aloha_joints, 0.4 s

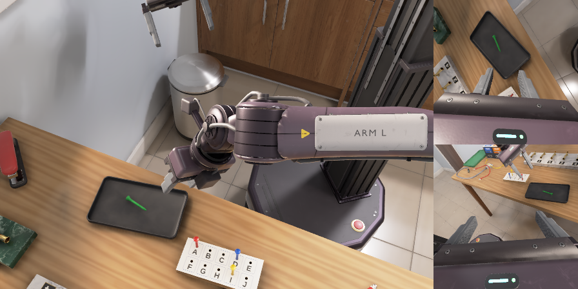R joints 34 42 -45 88 -67 18 -148, 453 -56 243, -9 85 -51, 98 -1 -19, 110. L joints 17 46 -33 92 -48 -35 8, 530 245 130, 42 -16 -89, -90 -22 -38, 46. Torso joints 888. Camera 558 636 782, -15 -57 -81, -97 25 0
[0.301, 0.806, -0.581, 1.609, -0.842, -0.618, 0.144, 0.42, 0.595, 0.738, -0.793, 1.544, -1.170, 0.311, -2.583, 1.00, 0.888]

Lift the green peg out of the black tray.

[0.452, 0.594, -0.554, 1.278, -0.942, -0.620, 0.284, 0.42, 0.594, 0.738, -0.793, 1.544, -1.170, 0.312, -2.583, 1.00, 0.888]
